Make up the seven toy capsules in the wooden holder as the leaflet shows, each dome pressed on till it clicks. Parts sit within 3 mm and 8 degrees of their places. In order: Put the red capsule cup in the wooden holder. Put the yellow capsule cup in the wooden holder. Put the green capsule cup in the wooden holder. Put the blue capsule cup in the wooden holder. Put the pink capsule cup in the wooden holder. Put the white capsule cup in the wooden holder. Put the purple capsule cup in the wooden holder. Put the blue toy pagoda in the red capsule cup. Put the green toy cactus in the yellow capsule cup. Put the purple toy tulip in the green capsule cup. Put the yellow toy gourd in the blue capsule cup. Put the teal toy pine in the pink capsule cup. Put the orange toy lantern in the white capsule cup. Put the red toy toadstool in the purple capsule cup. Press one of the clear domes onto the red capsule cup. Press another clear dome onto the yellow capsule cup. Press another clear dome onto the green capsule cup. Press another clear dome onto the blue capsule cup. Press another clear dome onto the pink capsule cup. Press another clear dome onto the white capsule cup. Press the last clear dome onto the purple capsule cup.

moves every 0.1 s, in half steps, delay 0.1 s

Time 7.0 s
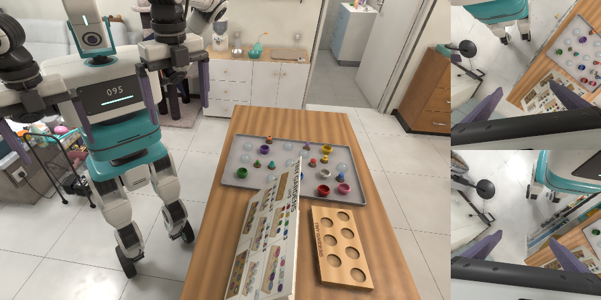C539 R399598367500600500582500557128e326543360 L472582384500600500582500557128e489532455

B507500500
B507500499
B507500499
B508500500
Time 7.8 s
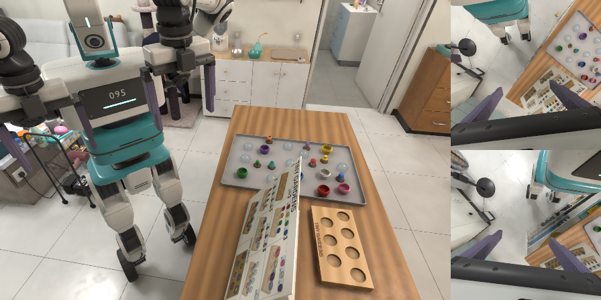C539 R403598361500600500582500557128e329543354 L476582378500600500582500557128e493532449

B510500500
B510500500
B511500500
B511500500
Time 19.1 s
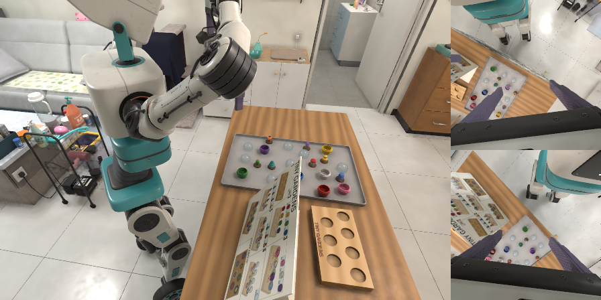C539 R502598433500600500453500588128e500543359 L493582507500600500453500588128e425532532

B500500506
B500500519
R498500501 B500500535
L498500504 B500500550
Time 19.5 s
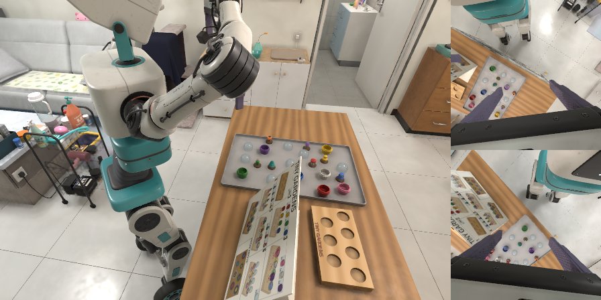C539 R502598436500600500449500586128e504544364 L491582509500600500450500587128e420532533

R499500503 B500500560
R499500503 B500500566
B500500566
B500500563
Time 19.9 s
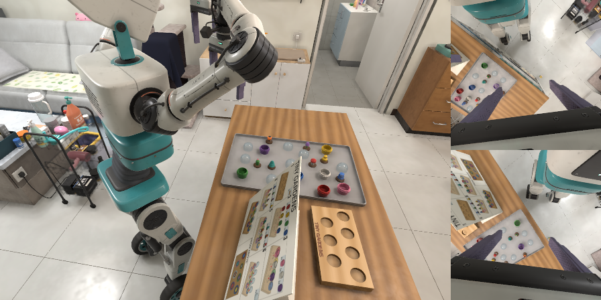C539 R500598454500600500434500575128e517543384 L476582524500600500435500576128e401532534

B500500555
B500500543
B500500527
B500500511
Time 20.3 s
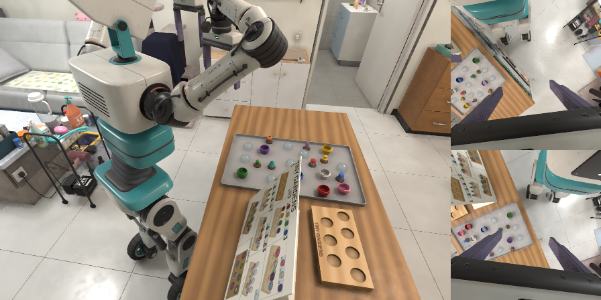C539 R496598468500600500424500565128e523543399 L461582533500600500424500565128e388532532

R502500496 L503500498
hold
hold
hold
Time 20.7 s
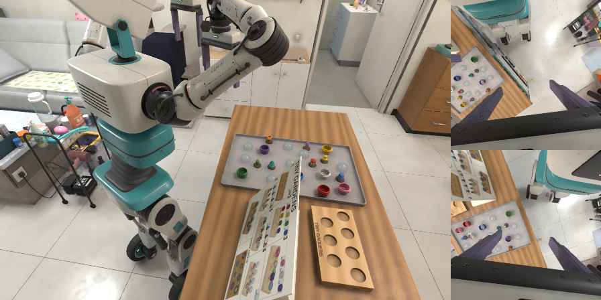C539 R496598468500600500423500564128e523544399 L461582533500600500423500564128e388532531

R513506506500506500460
R531514511498514501460
R553526516498522504460
R571534521498528504500
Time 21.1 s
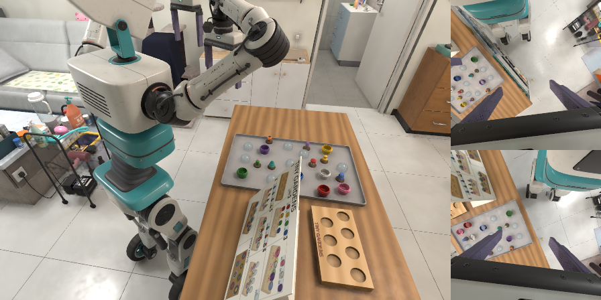C539 R501600470499600499428500569128e525546400 L461582533500600500423500564128e388532531

R579538523497532502500e514518507
R582540521497534502460e511516510
R580540517498536504473e514520507
R580542513498536504500e514522507
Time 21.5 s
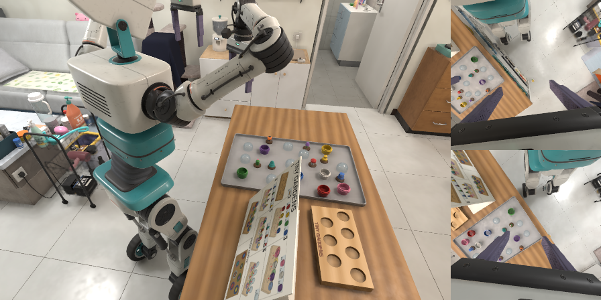C539 R518608474495600497447500585086e528550402 L461582534500600500423500564128e388532531

R579542508498536504500
R575542506498536504500
R573540503499536503500
R572542497499536503500
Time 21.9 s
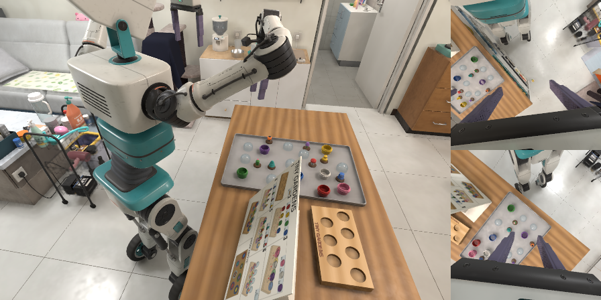C539 R535618476490599497472500596061e531556404 L461582533500600500423500564128e388532531

R569542493499536503500
R566542488500536504500e517534496
R562540486500536504500e516538492
R562540481500536504500e512530492
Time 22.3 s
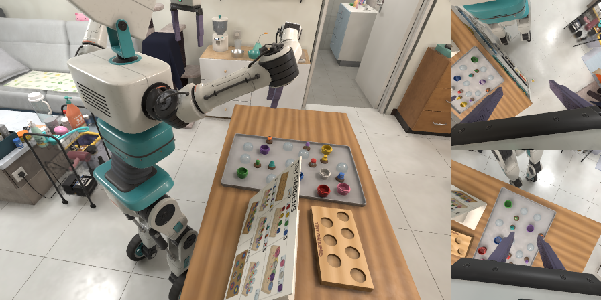C539 R550627474486599500500500600061e535563403 L461582533500600500423500564128e388532532

R560540478500536504500e510528489
R557542475500536504500e511538484
R557542470502536503500
R557542466502536503500
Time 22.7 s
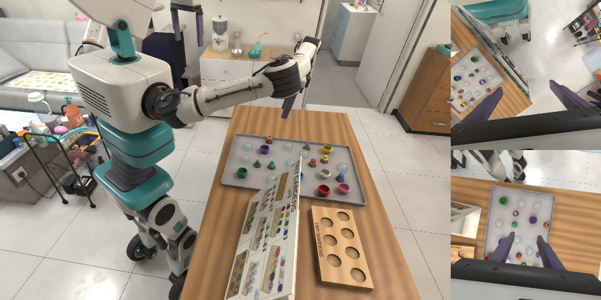C539 R563636469482598505527500596061e537570400 L461582533500600500423500564128e388532532

R552540462502536503500
R549540459503536505500
R549540454503536505500
R547542451502536503500
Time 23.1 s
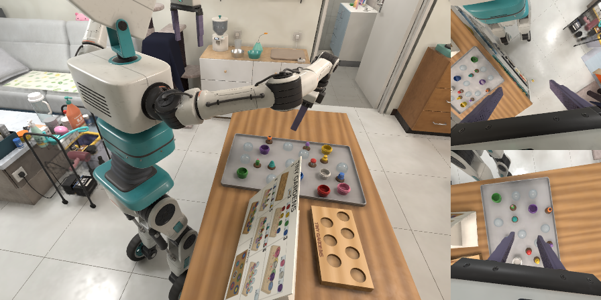C539 R574645460480597512553500585061e538576395 L461582533500600500423500564128e388532532

R545542447502536503500
R541540442504536502500
R541540438504536502500
R540540433505536504500
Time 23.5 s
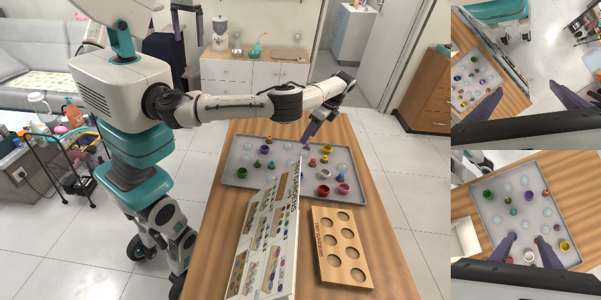C539 R584654448482596520574500568061e537582388 L461582534500600500423500564128e388532532

R538542430505536504500
R533542426504536502500
R533542422506536501500
R532544420506534501500
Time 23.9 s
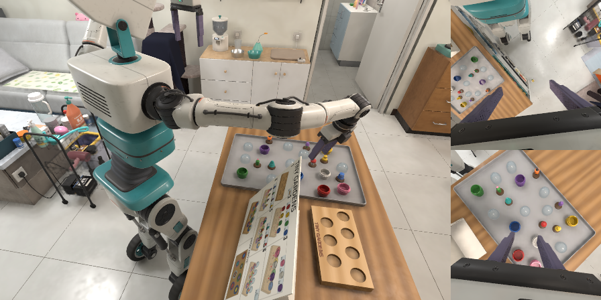C539 R592663433486595528589500545061e535587379 L461582533500600500423500564128e388532532

R525552429503530501500
R518560443503524501500
R510554465502514499500
R506540484
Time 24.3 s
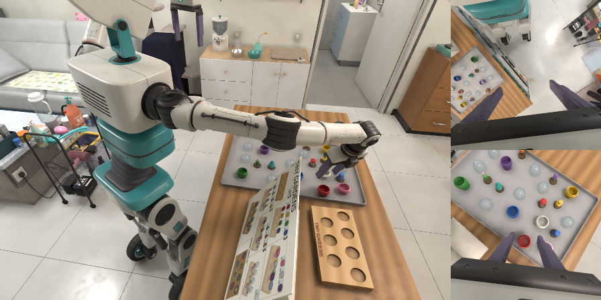C539 R597675418491594533597500525061e533591375 L461582533500600500423500564128e388532532

R502522496500502500500
hold
hold
hold
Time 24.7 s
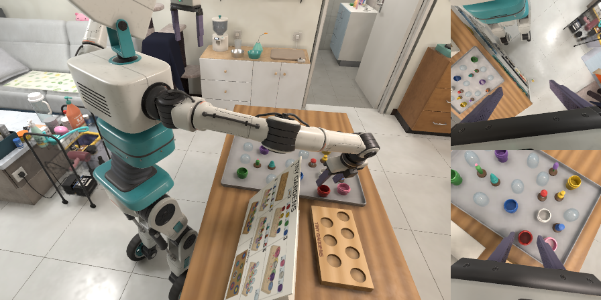C539 R597679417492594534597500524061e534592376 L461582533500600500423500564128e388532532

hold
R501516502
R499532503
R499542503
R501546502499500498500
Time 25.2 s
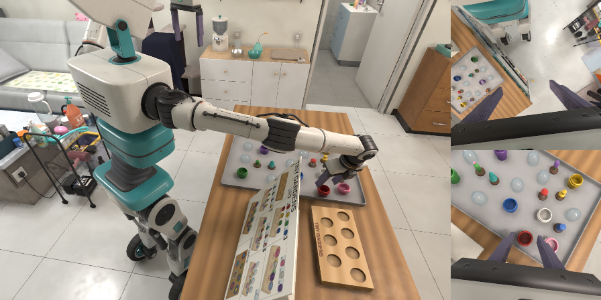C539 R597684418491594534597500524061e535594379 L461582533500600500423500564128e388532532

R500538500
R502524499
hold
hold
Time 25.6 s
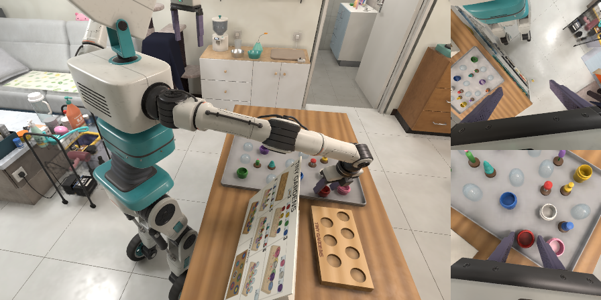C539 R597691418492594533597500524061e536597381 L461582533500600500423500564128e388532532

R500500500
R500500500500500500475
hold
hold
hold
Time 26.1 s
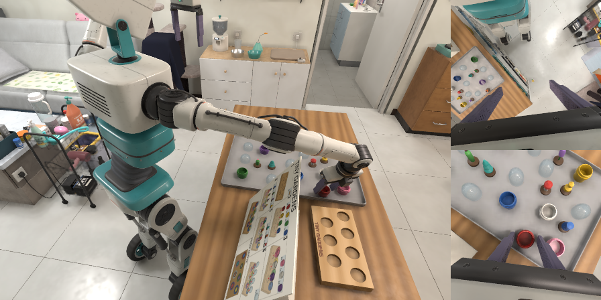C539 R597691418492594533597500524049e536597381 L461582533500600500423500564128e388532532

hold
hold
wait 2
R500482500
R499462498
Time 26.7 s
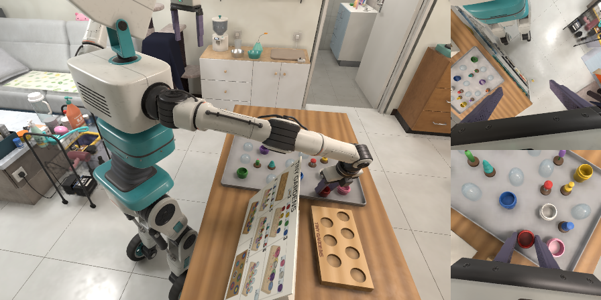C539 R597689418492594533597500524047e535596380 L461582533500600500423500564128e388532532

R500436496500502500500
R502420489500508500500
R508432471501520502500
R511456455501530502500
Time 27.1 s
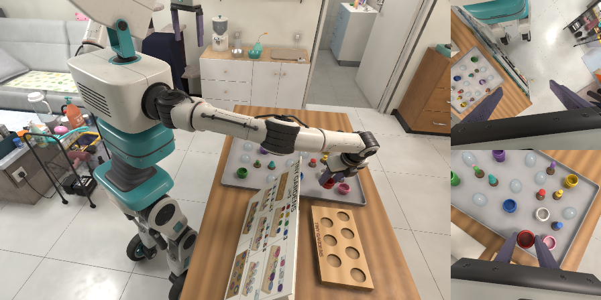C539 R598674415495594534599500516047e532592372 L461582534500600500423500564128e388532532

R515480445501536502500
R516494444500538500500
R516500444500538500500
R516500444500538500500
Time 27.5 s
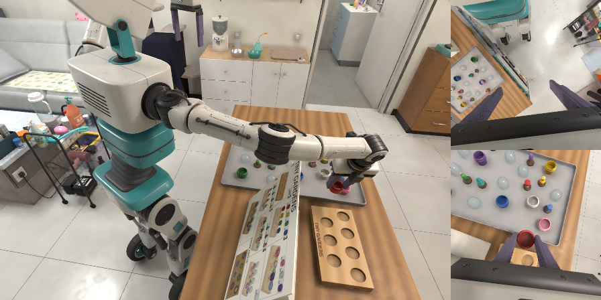C539 R602672403504594534599500488047e527592364 L461582533500600500423500564128e388532532

R515500443499538498500
R515500443497536499500
R516508447500534500500
R515518452500532500500
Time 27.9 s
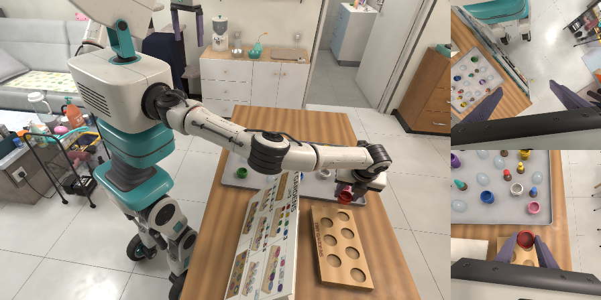C539 R605672390513594532592500462047e523594359 L461582533500600500423500564128e388532532

R510530467499522498500
R504534483499510498500
R501522494500504500500
hold
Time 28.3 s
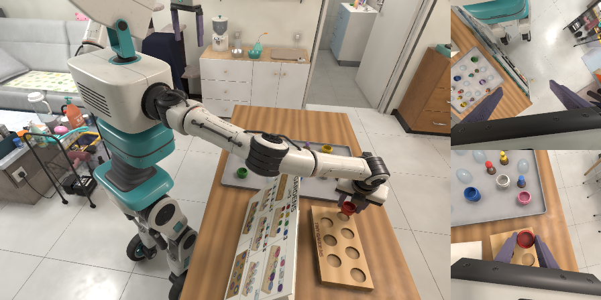C539 R606678386517594530588500452047e523594359 L461582533500600500423500564128e388532532

hold
R500500500
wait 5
R497514502
R492526503
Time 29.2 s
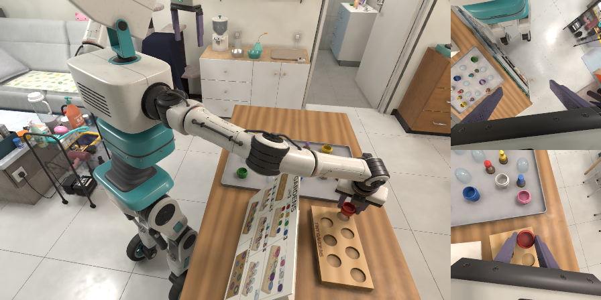C539 R606679386517594530587500452047e523594359 L461582533500600500423500564128e388532532

R494530502
R497528499
R500522500
R502516499
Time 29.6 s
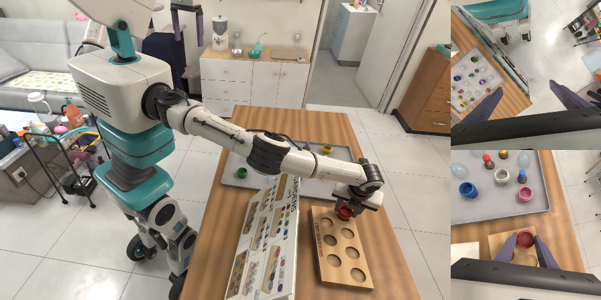C539 R605685386517594530588500452047e524594360 L461582533500600500423500564128e388532532

R502512499
R500512500
R500508500
hold
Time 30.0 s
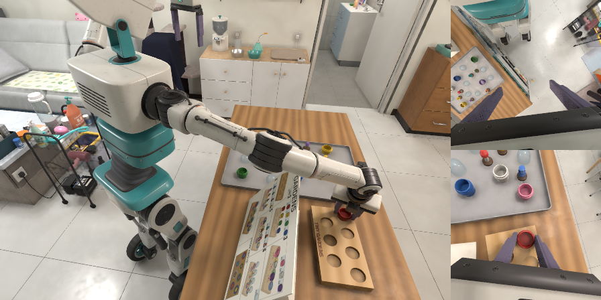C539 R605688386517594530588500452047e525594361 L461582533500600500423500564128e388532532

hold
R500502500500500500514
hold
hold
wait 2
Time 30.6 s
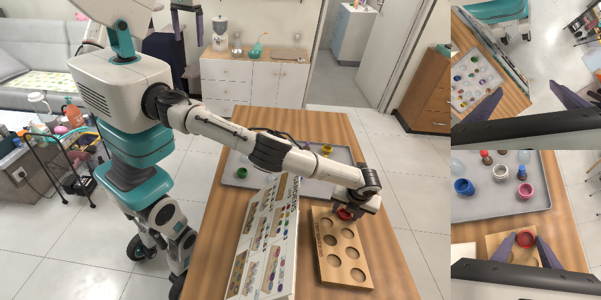C539 R605688386517594530588500452061e525594361 L461582533500600500423500564128e388532532

hold
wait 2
R500482500
R500464504
R503446519501504502500
